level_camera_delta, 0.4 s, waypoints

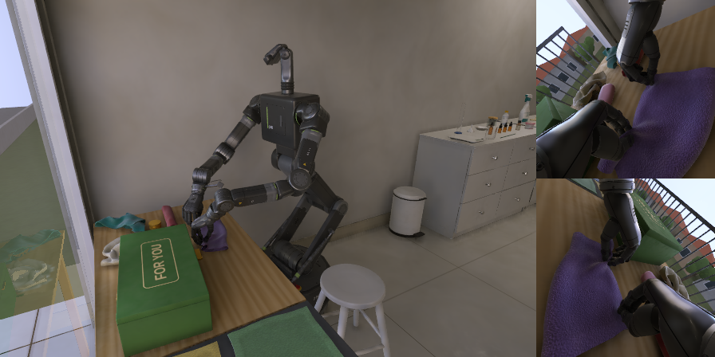R -329 693 1273, 0 100 -1, -31 -1 -95, 0, tips 14 50 119, 23 53 125, 4 54 123, -13 51 122, -28 53 109. L -272 694 1145, 0 100 0, 97 0 -24, 2, tips 17 -41 123, 22 -59 125, 5 -58 125, -13 -53 122, -28 -55 109. Base. Camera 1419, -1 35 94, 100 1 0

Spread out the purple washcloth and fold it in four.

R509475503t501493505i499495500m500497502r500496500l501496500 L508474503500500500498t501475488i498517493m500509496r500501500l500500500 B500500500
